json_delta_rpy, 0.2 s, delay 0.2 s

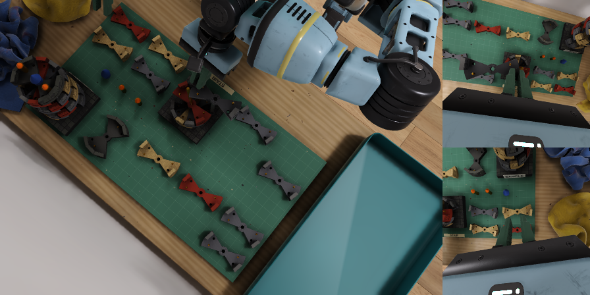R 481 -288 161, 42 8 -90, 20 -98 0, 18. L 494 22 240, 42 -3 -91, -4 -100 1, 7. Base. Camera 689 250 1080, -14 -12 -98, -63 77 -1

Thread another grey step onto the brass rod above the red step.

{"left": {"position": {"x": -0.8, "y": -20.0, "z": -11.8}, "rotation": {"roll": 0.0, "pitch": 0.1, "yaw": 2.2}, "grip": 0.00}}
